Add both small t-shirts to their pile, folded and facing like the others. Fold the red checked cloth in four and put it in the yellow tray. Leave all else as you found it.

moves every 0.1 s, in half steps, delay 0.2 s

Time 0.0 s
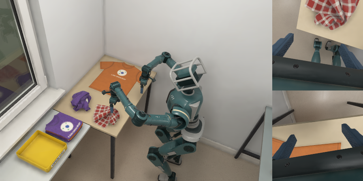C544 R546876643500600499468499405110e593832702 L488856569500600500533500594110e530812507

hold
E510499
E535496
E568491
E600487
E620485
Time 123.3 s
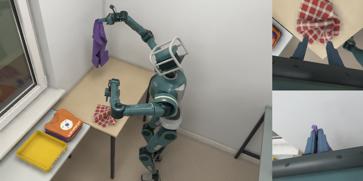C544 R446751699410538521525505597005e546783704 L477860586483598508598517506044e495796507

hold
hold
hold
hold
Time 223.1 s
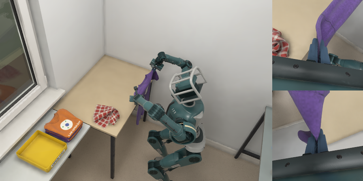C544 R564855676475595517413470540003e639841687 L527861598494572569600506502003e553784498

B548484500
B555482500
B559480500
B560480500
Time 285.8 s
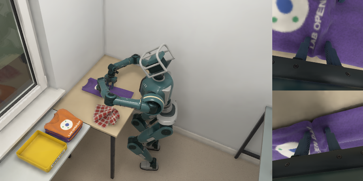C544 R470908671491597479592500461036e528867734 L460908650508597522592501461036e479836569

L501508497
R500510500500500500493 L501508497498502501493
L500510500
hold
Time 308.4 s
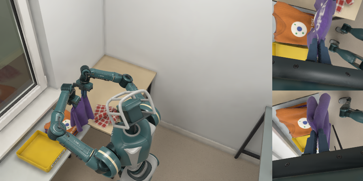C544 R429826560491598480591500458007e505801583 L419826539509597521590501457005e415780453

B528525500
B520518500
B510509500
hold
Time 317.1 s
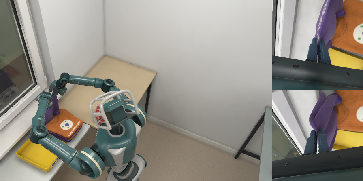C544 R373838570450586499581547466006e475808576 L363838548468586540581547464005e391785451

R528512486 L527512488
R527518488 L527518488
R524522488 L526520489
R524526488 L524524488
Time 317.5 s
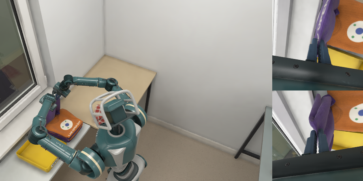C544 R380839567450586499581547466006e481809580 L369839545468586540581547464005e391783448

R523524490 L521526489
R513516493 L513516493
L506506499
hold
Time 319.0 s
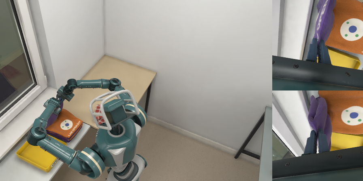C544 R386845564450587499581547466006e485812583 L376845542468586540581547464005e390783446

R523524490 L524526491e457622487
R523524490 L516526489e465628486
R523526490 L514524488e484600495
R523526490 L520524490e492580497
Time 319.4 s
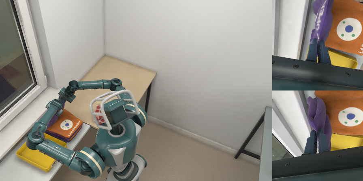C544 R388848563450586499581547466006e488814584 L380848542468586540581547464005e385795445

R523526490e511506506 L521526489e498572499
R520526490e515512507 L520526490e501566496
R520526490e518514506 L520526490e504560501
R521526489498498499500 L522526491e508556503
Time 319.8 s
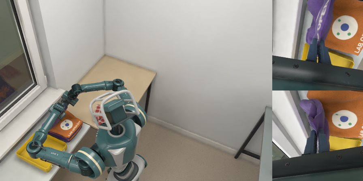C544 R394854560450587499581547466006e492816586 L384854539468586540581547464005e383814444

R523526490 L522526491e507550498
R520526490 L520528490e508548496
R520526490 L520528490e511548499
R520526490 L522526491e511546499
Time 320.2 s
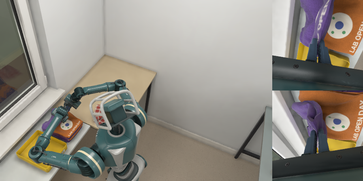C544 R398860558450587498582546466006e496819587 L388860537468586540581547465005e384827444

R520526490 L522526491e513542500
R520526490 L519528492e512540497
R520528490 L519528492e514538498
R520528490 L522528491e515538497
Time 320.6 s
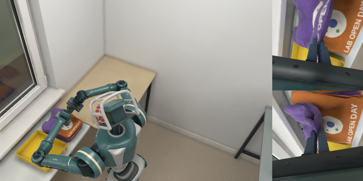C544 R403866556450587499582546466006e499822588 L393866535468586540581547465005e387837443

R520526490 L522528491e514536495
R520528490 L519528492e514534495
R519528492 L519528492e515534494
R519528492 L519526492e515530494
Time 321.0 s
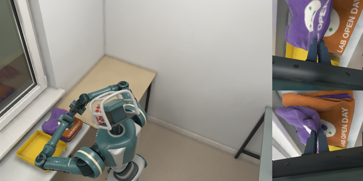C544 R407871554450587499582546466006e502824589 L397872533468586540581547465005e390845442

R519528492 L519528492e516530492
R520528490 L519528492e516530492
R520528490 L519528492e516530492
R519528492 L519528492e516528492
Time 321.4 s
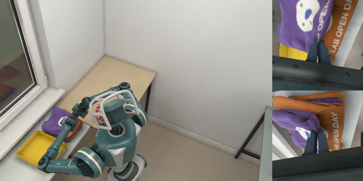C544 R411878552450587499582546466006e505827589 L401878531468586540581547465005e393852441

R512518494 L512518494e512518494
L504508498
R500500500
L500500500
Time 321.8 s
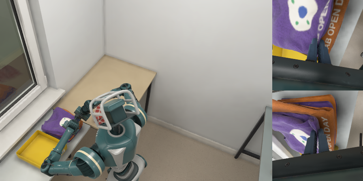C544 R415883550450587499582546466006e507830589 L405883529468586540581547465005e396857439

hold
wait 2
R502500501 L502500501
hold
hold
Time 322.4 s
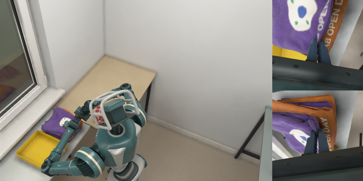C544 R415883551450587499582546466006e507830589 L405883529468586540581547465005e396857439

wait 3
R505500496 L505502496
R509502495 L508502493
R510504493 L510504493e508512496
R509504495 L509504495e510514497
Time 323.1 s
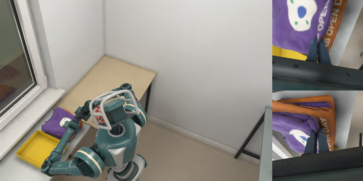C544 R416883550450587499582546466006e508830590 L406884529468586540581547465005e397857440

R506504495 Le506510499
L503500500
hold
hold
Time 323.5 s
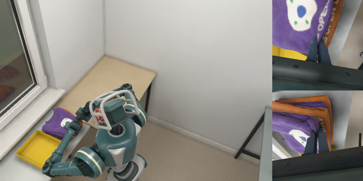C544 R417884549450587499582546466006e509830590 L407884528468586540581547465005e398860439

hold
R500500500500500500518 L500500500500500500519
hold
hold
hold
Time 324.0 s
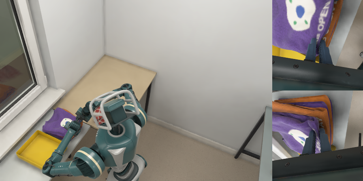C544 R417884549450587499582546466016e509830590 L407884528468586540581547465014e398860439

hold
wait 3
R508490499500500500503 L506492495500500500503
R515480497500500500506 L513482490500500500507e504504501
R520474497 L515474487e506506502
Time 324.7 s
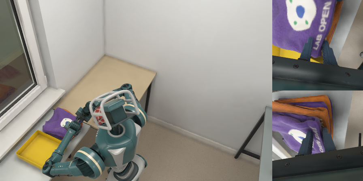C544 R418884549450587499582546466025e509830590 L407884528468586540581547465024e398860439

R521470499500500500503 L517472485e505504504
R523466500501498498500 L516468482497502500500e499498504
R524464501501494496500 L516464479496506499504
R525460507501488488500 L513458477489514494500
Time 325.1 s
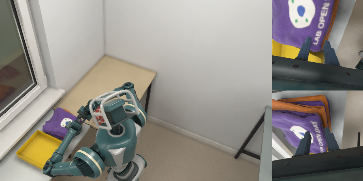C544 R422878549450587499582546466033e512828591 L411878525468586540581547465031e399860439

R529454512503482482504 L510454470482522491500
R532446517503480480500 L508446466479524491500
R537442524503480480500 L508440460479524491504e471454508
R541436529503480480500 L507434458480524490500e460432502
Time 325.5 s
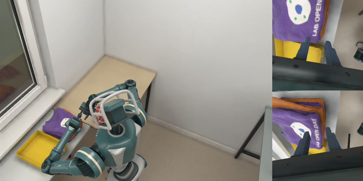C544 R428868550459591496589539476037e515822592 L413869519476591535578539451035e396857441

R536438528505480481500 L504436455482522491500e459424494
R524460518503488487500 L502460471486514495500e474450495
L500486490
hold
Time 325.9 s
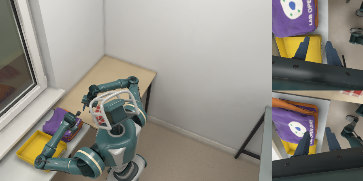C544 R436855556473596493596527490037e518814593 L415855510487596525570527434039e389844441

hold
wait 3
R498502499 L500502500
hold
hold
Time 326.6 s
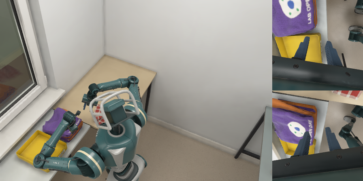C544 R437855556474596493596525490037e518813593 L415855510488596524569526433039e388842441

hold
B497497501
B489491503
B478483507
R504498501 B469476509
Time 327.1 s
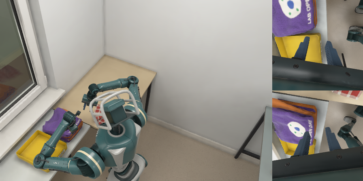C544 R437855556474596493596525490037e518813593 L415855509488596524569526433039e389842441

R504498501 B465473510
B467474510
B475480508
B485488505
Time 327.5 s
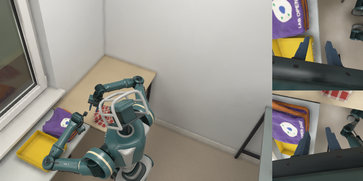C544 R450855555474596493596525493037e530813594 L429855508487596524571526434039e404842439

B495495502
B499495502
B499488504
B496480506
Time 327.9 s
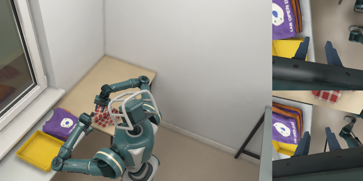C544 R458855555474596492596526494037e538813595 L439855507486596524572526436039e414842438

B493474508
B491470510
B491467511
B491466511
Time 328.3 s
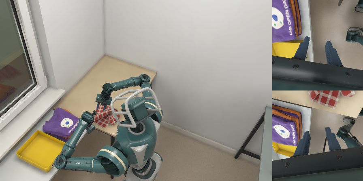C544 R461855559474596492597525496037e541813601 L442855511486596523573526437039e420842442

B492468511
B493471510
B494476508
B495481506
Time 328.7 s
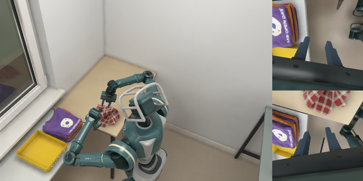C544 R469855568475596491597525499037e547813611 L452855519485596523575526439039e432842448

B497488504
hold
B500497501
B500494502
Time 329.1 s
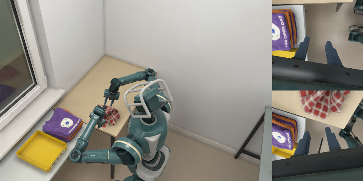C544 R474855572475596490597526501037e551813618 L458855523485596522576526441039e439842453

B500488505
B500482506
B499477508
B499473509
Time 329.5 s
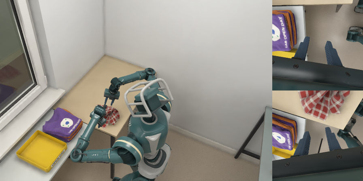C544 R474855574475596490597525502037e551813620 L459855525485596522577526441039e440842454

B500470511
B500468512
B500466512
B500464513
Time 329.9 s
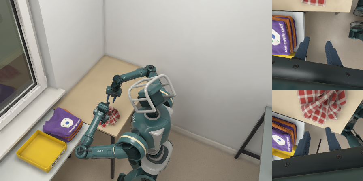C544 R478855582475596490597525505037e553813630 L463855532484596522578526444039e447842461

B500463513
B500463513
B500464513
B500466512
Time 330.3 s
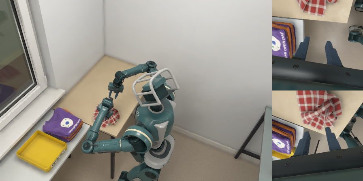C544 R481855592476596488596525508037e555813644 L469855543483596521581526447039e455842471

B500468511
B500471511
B500474510
B500478508
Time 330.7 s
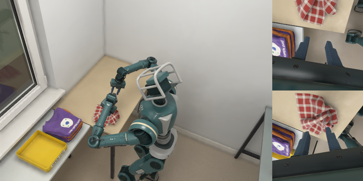C544 R484855602476596488596525511037e556813657 L473855552483596521582526449039e463842480

B500483506
B500488504
B500493502
hold
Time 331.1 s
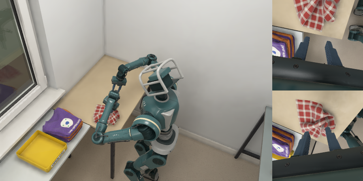C544 R486855610476596487596525514037e556813666 L477855559482596520584526452039e468842487

B501496499
B504490498
B507484497
B509478495
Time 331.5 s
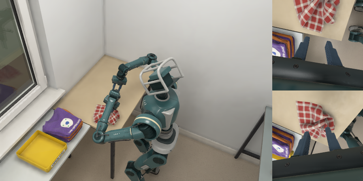C544 R487855612476596487596525515037e557813668 L478855561482596520584526452039e468842489

B511473494
B512469493
B513467492
B514465492
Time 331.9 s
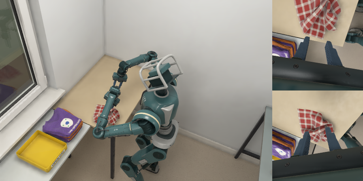C544 R488855622476596487596525513037e558813678 L478855572482596521583526451039e468842500

B515465492
B515465492
B513467492
B512470493
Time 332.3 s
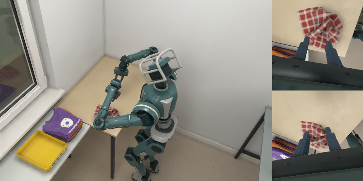C544 R489855638476596488596525511037e561813694 L478855588483596521582526449039e467842518

B511474494
B509478495
B507483496
B505489497
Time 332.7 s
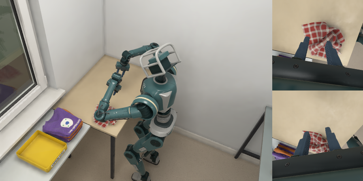C544 R491855656476596488596525509037e565813709 L479855606483596521581526447039e466842535

B502495499
hold
hold
hold
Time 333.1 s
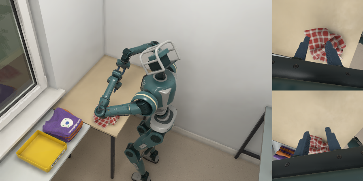C544 R492855664476596488596525508037e566813714 L480855614484596521580526446039e466842542

hold
R492502491504486499500 L495502483497510500500e493488474
R484502479507470499500 L490506466494520500497e487474447
R480502475510464499500 L487508458494522500500e489468440
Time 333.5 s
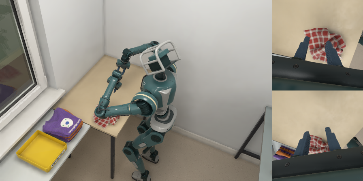C544 R492855663476596489596525508037e566813714 L480855613484596521580526446039e466842542

R481504476510464499500 L488506460494524500500e492468440
R483504478510466499500 L492508461493524498500e494468443
R481504476510466499497 L491508463493522498500e497468446
R480506478510464499497 L489508464494522500500e500468449
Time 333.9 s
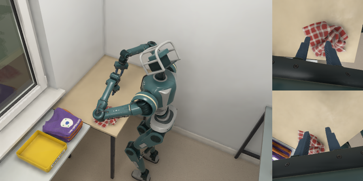C544 R489856659479597489592523533037e558813712 L477857606487597520571524433036e464835530

R480508478509464498500 L491510463494524500500e504474453
R480508478509466498500 L492510464494524500500e507484456
R480508478510466499500 L492510467494522500497e508490464
R480508478510466499500 L492510470493522501500
